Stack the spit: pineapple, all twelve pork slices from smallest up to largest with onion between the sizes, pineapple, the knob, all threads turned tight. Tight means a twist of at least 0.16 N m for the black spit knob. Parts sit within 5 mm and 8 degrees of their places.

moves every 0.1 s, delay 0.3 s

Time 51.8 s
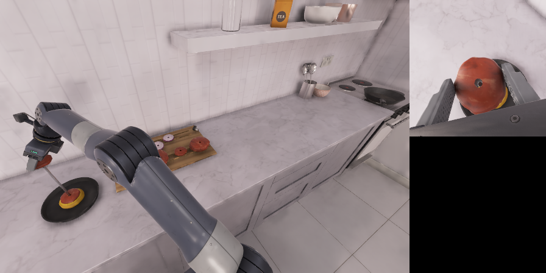C540 R356614351436577492487500599063e465566311

R502512499
R502518499
R502529499
R502538499
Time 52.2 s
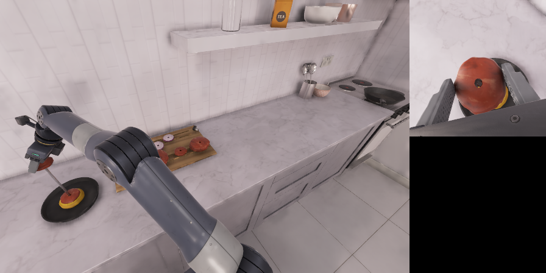C540 R356617351436577492487500599063e465567311

R502544500
R502547499
R502546499
R502543499
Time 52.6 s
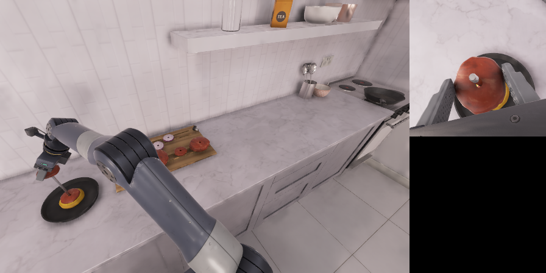C540 R356630351436577492487500599063e463568312

R502537499
R503532499
R502526499
R502520499
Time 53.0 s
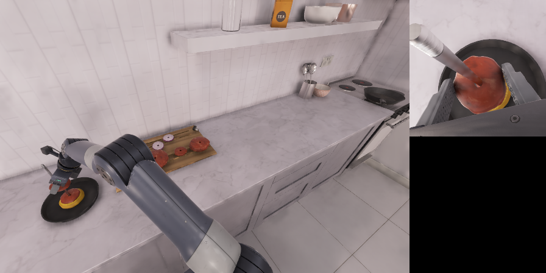C540 R356650351436577492487500599063e460574314

R502514499
R502508499500500500522
R502503499
hold
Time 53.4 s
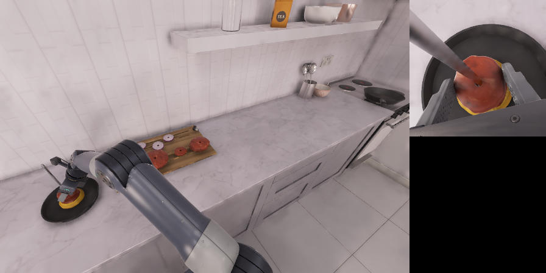C540 R356663351436576492487500599063e457580316

hold
hold
R501499500
hold
